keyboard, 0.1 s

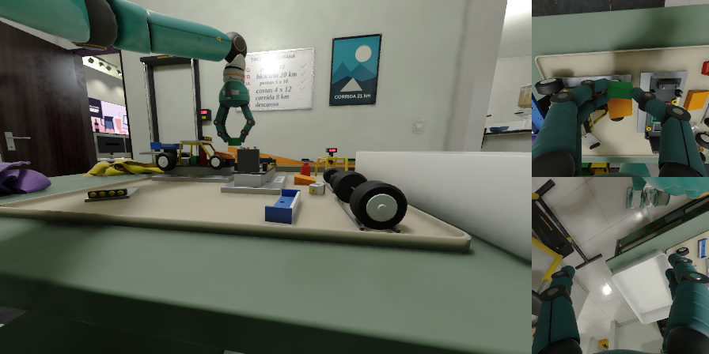R 304 -243 -58, 0 100 0, -83 0 57, 126, tips 0 -75 146, 12 74 147, -12 74 147. L -92 -37 536, -2 100 4, 96 3 -27, 29, tips 0 23 145, 12 -23 146, -12 -23 146. Base. Head 34 9. Camera 935, 0 15 99, 100 0 0

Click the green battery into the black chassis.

L> d13 f3 s24 i1 q1 x14
